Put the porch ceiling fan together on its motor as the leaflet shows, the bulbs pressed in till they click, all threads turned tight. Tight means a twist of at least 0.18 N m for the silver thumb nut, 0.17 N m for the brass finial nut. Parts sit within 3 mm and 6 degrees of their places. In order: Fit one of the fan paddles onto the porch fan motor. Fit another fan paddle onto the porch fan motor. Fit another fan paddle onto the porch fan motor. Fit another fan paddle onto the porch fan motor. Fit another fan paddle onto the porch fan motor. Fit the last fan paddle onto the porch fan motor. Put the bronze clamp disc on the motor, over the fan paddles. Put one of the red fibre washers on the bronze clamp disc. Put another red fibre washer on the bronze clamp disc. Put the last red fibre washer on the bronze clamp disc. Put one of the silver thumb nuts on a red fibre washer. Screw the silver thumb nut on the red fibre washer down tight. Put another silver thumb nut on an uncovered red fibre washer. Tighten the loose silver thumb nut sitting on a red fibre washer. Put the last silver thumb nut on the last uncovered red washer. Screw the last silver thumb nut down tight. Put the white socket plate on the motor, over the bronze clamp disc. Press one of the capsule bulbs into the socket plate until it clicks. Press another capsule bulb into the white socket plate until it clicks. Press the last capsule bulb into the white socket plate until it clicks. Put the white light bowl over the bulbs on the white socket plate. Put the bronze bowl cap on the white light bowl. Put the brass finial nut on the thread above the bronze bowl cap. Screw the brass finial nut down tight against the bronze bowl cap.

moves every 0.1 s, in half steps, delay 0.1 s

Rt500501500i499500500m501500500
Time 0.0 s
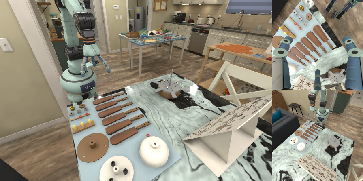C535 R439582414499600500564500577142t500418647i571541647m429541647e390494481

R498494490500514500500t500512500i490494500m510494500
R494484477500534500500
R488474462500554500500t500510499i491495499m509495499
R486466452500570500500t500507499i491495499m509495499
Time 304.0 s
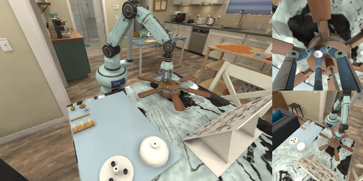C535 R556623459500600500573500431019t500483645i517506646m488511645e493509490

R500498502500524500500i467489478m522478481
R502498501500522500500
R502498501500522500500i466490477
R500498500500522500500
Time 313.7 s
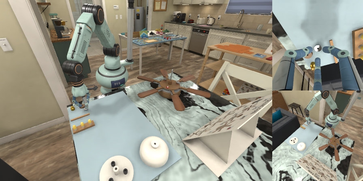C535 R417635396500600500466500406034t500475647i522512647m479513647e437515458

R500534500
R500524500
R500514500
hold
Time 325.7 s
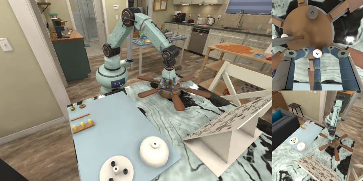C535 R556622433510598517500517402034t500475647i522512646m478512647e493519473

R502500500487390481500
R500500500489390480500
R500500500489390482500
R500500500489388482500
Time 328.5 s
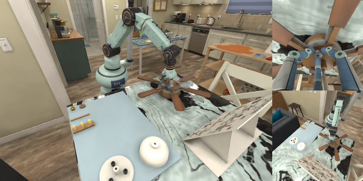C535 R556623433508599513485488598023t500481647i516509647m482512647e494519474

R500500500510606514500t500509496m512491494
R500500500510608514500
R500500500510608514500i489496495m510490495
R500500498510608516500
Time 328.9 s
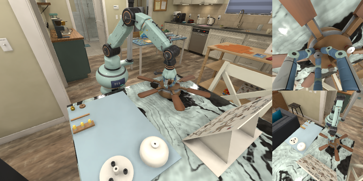C535 R556623434508599514561484578021t500482646i517509646m485511647e494519474

R500500498510608516500
R500500500510608516500i487495494m509490495
R500500500510608514500
R500500498510608514500
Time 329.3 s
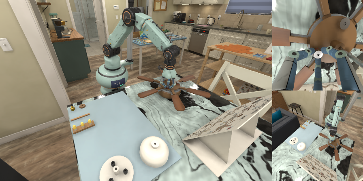C535 R556623434508599514599491507021t500482646i517509647m485511646e494519474

R500498498510608514500
R500500498510608514500m507492496
R500500500510608514500
R500498500510606514500
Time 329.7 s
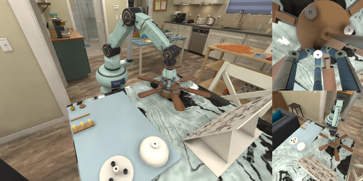C535 R556623434508599513572504431020t500481647i517508647m485509646e494519474

R500498498510608516500
R500500498510608514500
R500500500510608514500i488496494m508495497
R498498500510608514500
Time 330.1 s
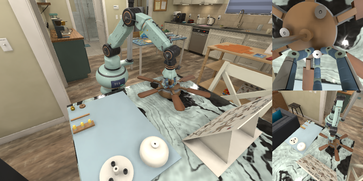C535 R556623433507599513498513401020t500481647i516508646m484508646e494519474

R498500500510606514500
R498500499510608514500
R500498498510608514500
R500498500510608514500
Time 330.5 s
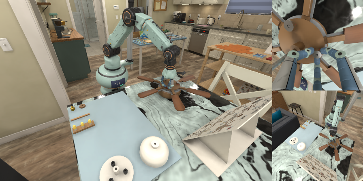C535 R556623433507599514425515435020t500481647i515508645m484508646e494519474

R498500500508608515500t500511495i491495496m510496496
R498500500508608515500
R500498500510608514500
R500498498509600512500
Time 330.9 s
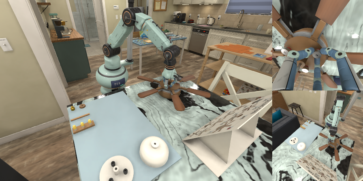C535 R556623434507599513401506512020t500481647i515508645m483508647e494519474

R500500498506562509500i492494496m511495495
hold
hold
Rt500508496i493494496
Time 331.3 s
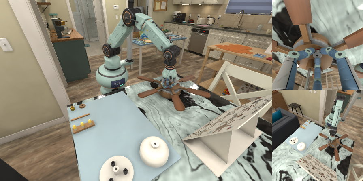C535 R556623433507599514418498557020t500482646i515509645m483510647e494519474

Rt500507497i494495497m509496496
Rt500502499i498498499m503498499
R498500500500498498500t500499500i501500500m499501500
R498498500500494498500t500497500i503502500m497502500
R500498498501484496500t500495500i504503500m496503500
R500498498499448490500t500495499i506503500m495503499
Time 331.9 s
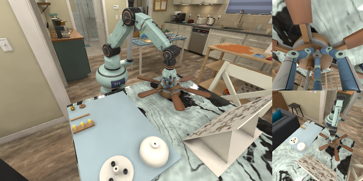C535 R556623434508599514417499555024t500480647i516510646m481510648e494519474

R500498500496412484500t500496500i504502501m497502499
R500498500493396481500m499501499
R500500500491394482500
R500500500489392482500
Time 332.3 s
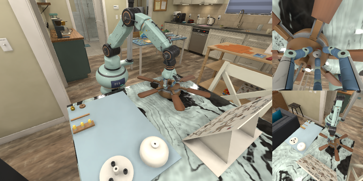C535 R556622433510598517400509501034t500475646i521512646m478513647e494519473

R500500500489394480500
R500500500489394480500
R500500500489392482500
R500500500489394482500
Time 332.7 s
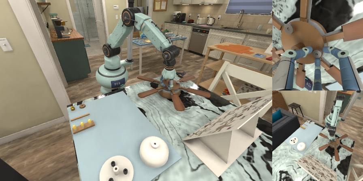C535 R556622433510598517434519428034t500475646i521513647m478513647e493519473

R500500500489394482500
R500500500489394482500
R500500500489394482500
R500500500489392480500
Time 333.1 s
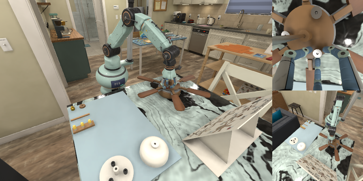C535 R556622433509598517509517402034t500475646i521513647m478513647e494519473

R500500500489392480500
R500500500489394482500
R500500500489394482500
R500500500489394482500
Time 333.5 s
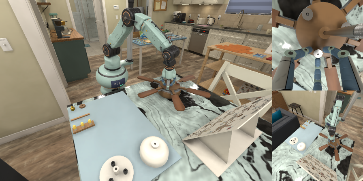C535 R556622433510598518580503440034t500475646i521513647m478513647e493519473

R500500500487392481500
R500500500487394481500
R500500500489394482500
R500500500489392482500
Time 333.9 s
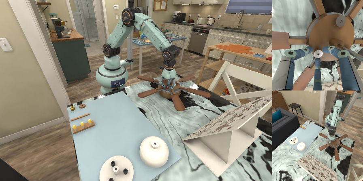C535 R556622433510598517598487516034t500475646i521513647m478513647e493519473

R500500500489394482500
R500500500487394481500
R500500500487394481500
R500500500487392483500
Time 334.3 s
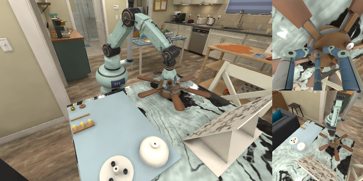C535 R556622433510598517553480583034t500475646i521513647m478513647e493519473

R500502500488392485500
R500502502486394487500
R500502502484402487500
R500502500490438492500
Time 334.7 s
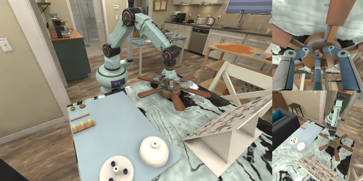C535 R556623433508598516473487595034t500475646i521513647m478513647e494519474

R500500500495478497500
hold
hold
R500502500500502502500t500506500i496497500m505497500
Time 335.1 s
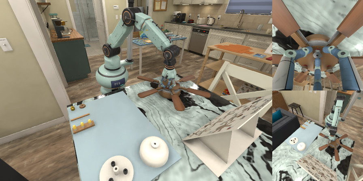C535 R556623433508599513447493585034t500475646i521513647m478513647e494518474

R500502500500506502500t500510500m508495500
R500500500502514501500t500505500i496497500m504497500
R500498500503528503500t500505500i495498500m501500500
R500500500504554507500t500499500i496498500
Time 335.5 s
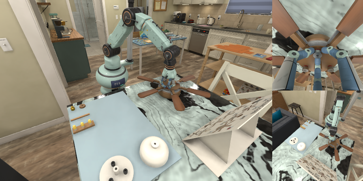C535 R556623434508599514452492587024t500481647i518510647m482511647e494519474

R500500500507578511500t500504498i497498498m506496497
R500500500507596513500t500507497i493496496m510493495
R500500500508604515500t500510495i490496494m513491493
R500500500510606514500t500509496i489496495m512491494
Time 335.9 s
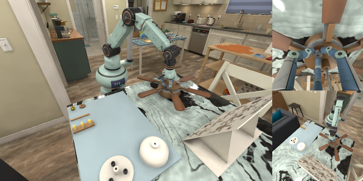C535 R556623433508599513505486599022t500482646i517508646m483511647e494519474

R500500500510606514500
R500498500510608514500m510490495
R500498500510608514500t500508497i488496494
R500500498510606514500
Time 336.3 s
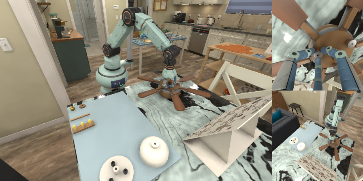C535 R556623434508599513577485562021t500483646i517508647m484511646e494519474

R500500498510608514500
R500498498510610516500
R500498498510606516500m508492496
R500500498510606514500
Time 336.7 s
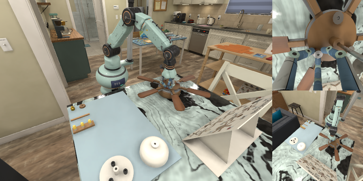C535 R556623434508599513599494485021t500482646i517509647m485510646e494519474

R500500498510610514500
R500500498510608514500
R500500498510608514500
R500500498510608514500t500510495i487497494m507494497
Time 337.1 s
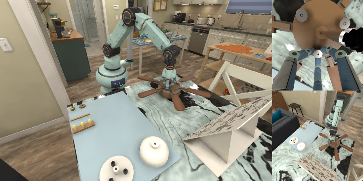C535 R556623434507599513557507418020t500482647i517508646m485509645e494519474

R500500498510608514500
R500500498510608514500
R500500498510606514500
R498498499510608514500
